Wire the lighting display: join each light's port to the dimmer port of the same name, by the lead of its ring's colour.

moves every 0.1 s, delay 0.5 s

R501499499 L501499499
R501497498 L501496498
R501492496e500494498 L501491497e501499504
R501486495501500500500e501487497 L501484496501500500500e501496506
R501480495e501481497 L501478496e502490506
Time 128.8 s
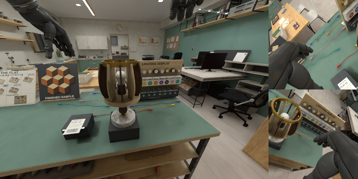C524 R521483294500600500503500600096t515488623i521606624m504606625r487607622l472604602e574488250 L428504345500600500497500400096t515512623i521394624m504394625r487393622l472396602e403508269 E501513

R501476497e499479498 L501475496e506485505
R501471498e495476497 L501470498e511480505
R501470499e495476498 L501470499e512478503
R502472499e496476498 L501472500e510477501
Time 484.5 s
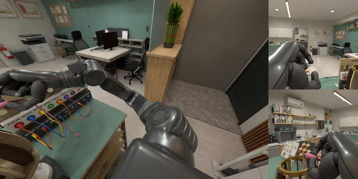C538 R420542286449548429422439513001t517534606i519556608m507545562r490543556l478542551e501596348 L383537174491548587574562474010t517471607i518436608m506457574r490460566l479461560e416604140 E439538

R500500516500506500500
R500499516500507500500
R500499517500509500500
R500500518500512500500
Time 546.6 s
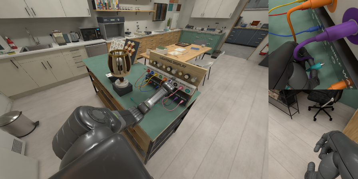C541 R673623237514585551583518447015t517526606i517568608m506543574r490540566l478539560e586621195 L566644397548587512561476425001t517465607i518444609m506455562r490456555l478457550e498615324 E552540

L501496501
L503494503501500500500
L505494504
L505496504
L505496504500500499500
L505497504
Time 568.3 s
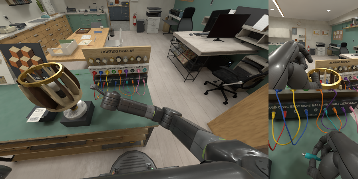C548 R463620339452587511547515587000t517535606i519556608m506545563r490543556l478542551e546607301 L390533294566548557520562424015t517474606i517432608m506457574r490459565l479461559e379601243 E494547

R547484535495520504500m500500501l500500501e527473514
R547484535495519504500e520483507
R547485534496519504500e516488504
R546484534496519504500
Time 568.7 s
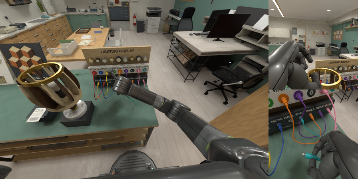C548 R482614353453587517567523570001t517535606i519556608m506546561r490543555l478542550e557598309 L389533294566548557521562424015t517474606i517432608m506457574r490459565l479461559e379601243 E494547

R547486535497520504500
R545488536497519504500
R542498538497519505500
R534507537498518505500
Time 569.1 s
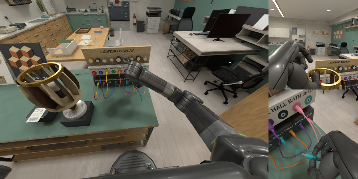C548 R500608367454586523582531549001t517535606i519556608m506546562r490543555l477543550e567590312 L389533294566548557520562424015t517474606i517432608m506457574r490459565l479461559e379601243 E494547

R521516530499516504500t501513493i503486492r500500501l501499500
R508518520499512503500t501516491i503484490
R500514509t502519489i504482487
Rt502518490i504482488
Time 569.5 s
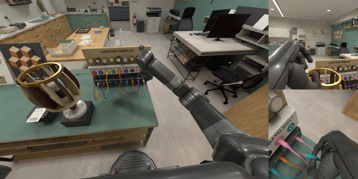C548 R517604381456584531589538525001t517535606i519556608m506546562r490543555l477543550e570586314 L389533294566548557521562424015t517474606i517432608m506457574r490459565l479461559e379601243 E494547

R500500499501500500500t501514493i502486491r499500499l500501500
Rt501512494i502487492
hold
Ri501488492
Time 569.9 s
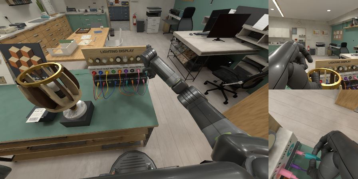C548 R522611391458583536590542508001t517535606i519556608m506546562r490543556l478542551e567586314 L389533294566548557521562424015t517474606i517432608m506457574r490459565l479461559e379601243 E494547

hold
R500498498
hold
hold
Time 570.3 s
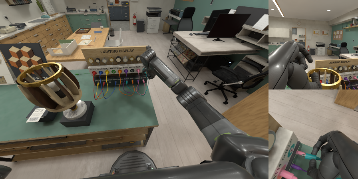C548 R522611391458583537590542509001t516534607i521556608m506546562r489543555l478542550e567586314 L389533294566548557520562424015t517474606i517432608m506457574r490459565l479461559e379601243 E494547

hold
hold
hold
R502500505499503500500
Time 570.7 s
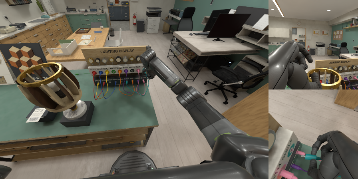C548 R522611391458583537590542509001t515534607i521555608m506546562r489543555l478543550e567586314 L389533294566548557520562424015t517474606i517432608m506457574r490459565l479461559e379601243 E494547

R503500510498506500500
R502500510498507500500
R502500507498505500500
R502500503499503500500
hold
Rt504513493i500489493l501499500
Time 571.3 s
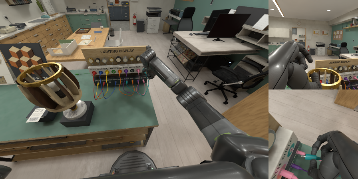C548 R522611392459583537590542506001t515534607i521555608m506546562r489543555l478543550e565585315 L389533294566548557520562424015t517474606i517432608m506457574r490459565l479461559e379601243 E494547

hold
hold
hold
hold
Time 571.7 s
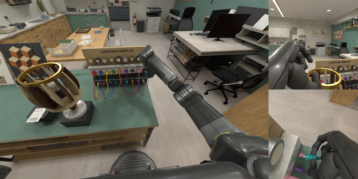C548 R522612394461584538591542500001t515534607i521555608m506546562r489543555l478543550e563583316 L389533294566548557521562424015t517474606i517432608m506457574r490459565l479461559e379601243 E494547

R499497500502497500500
R498496500503495500500e505499500
R498496501503496500500e505498500
R499497502502497500500
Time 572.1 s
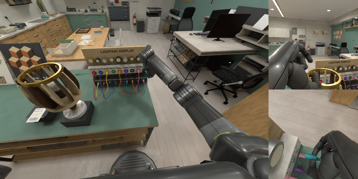C548 R522612394461584538591542500001t517534606i519556608m506546562r489543555l478542550e562584316 L389533294566548557520562424015t517474606i517432608m506457574r490459565l479461559e379601243 E494547

R499498504
R500498505
R500498506
R501499505
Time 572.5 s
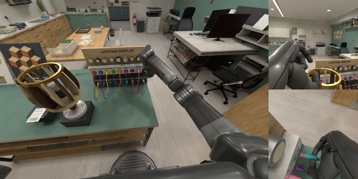C548 R522611395460583538591542504001t517534606i519556608m506546562r489543555l478542550e564583316 L389533294566548557520562424015t517474606i517432608m506457574r490459565l479461559e379601243 E494547

R500499504
R500499504
R500498504500501501500t502515492i503486491
R500498504t502518490i503483489r500500501
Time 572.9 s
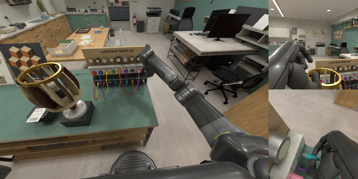C548 R521610397459583538591542506001t517534606i519556608m506546562r489543555l478542550e563582316 L389533294566548557520562424015t517474606i517432608m506457574r490459565l479461559e379601243 E494547

Rt503520488i504481487
R500499502501500500500t504522486i505479485
Rt505524484i505477482
Rt505525483i506476481
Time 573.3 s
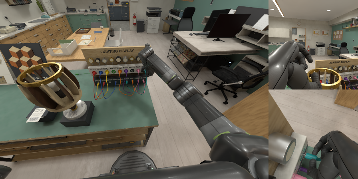C548 R521610399459583539591542506001t517534606i519556608m506546562r489543555l478542550e561581317 L389533294566548557520562424015t517474606i517432608m506457574r490459565l479461559e379601244 E494547

Ri506476481
R500498503
R499497505500501500500
R498496507500502500500
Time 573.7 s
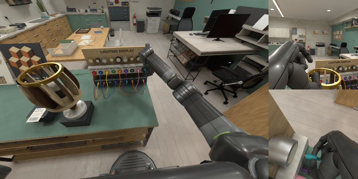C548 R521610399459582539590542505001t516535606i519556608m506546562r490543556l478542550e561581317 L389533294566548557520562424015t517474606i517432608m506457574r490459565l479461559e379601243 E494547

R497496509500502500500
R497497509501502500500
R498496508
R498496508
